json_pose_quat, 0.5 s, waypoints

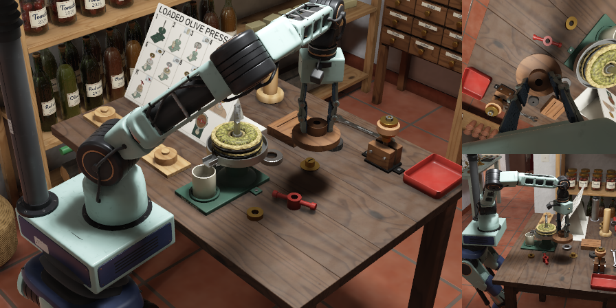R 508 -166 187, 2 0 -100, -71 71 -1, 49. Base. Camera -675 -991 1059, 61 57 -56, 68 -73 0
{"arm": {"position": [0.508, -0.166, 0.187], "rotation": [0.008, -0.384, 0.923, -0.001], "gripper": 0.049}, "base": [0.000, 0.000, 0.000]}

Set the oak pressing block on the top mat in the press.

{"arm": {"position": [0.417, -0.036, 0.304], "rotation": [0.006, -0.383, 0.924, 0.002], "gripper": 0.037}}
